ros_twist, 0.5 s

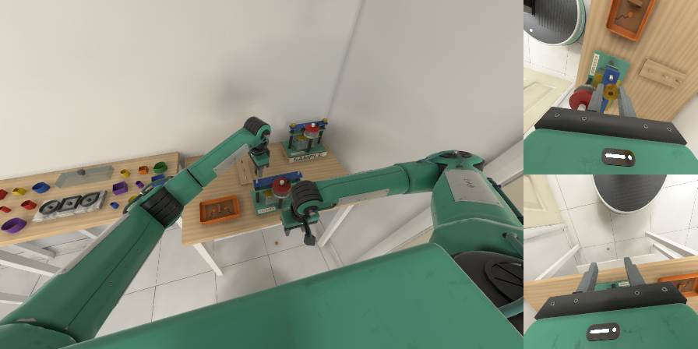R 359 -199 986, 0 0 -100, -2 100 0, 50. L 618 -122 1038, 0 0 -100, 98 18 0, 27. Base. Camera 132 -21 1586, 64 -16 -75, -24 -97 0

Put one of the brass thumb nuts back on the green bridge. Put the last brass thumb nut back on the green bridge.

right_twist: {linear: {x: 0.000, y: 0.000, z: 0.000}, angular: {x: 0.00, y: 0.00, z: 0.00}}
right_gripper: {position: 0.050}
left_twist: {linear: {x: -0.003, y: 0.013, z: -0.047}, angular: {x: 0.00, y: 0.00, z: 0.00}}
left_gripper: {position: 0.000}
cmd_vel: {linear: {x: 0.000, y: 0.000}, angular: {z: 0.000}}
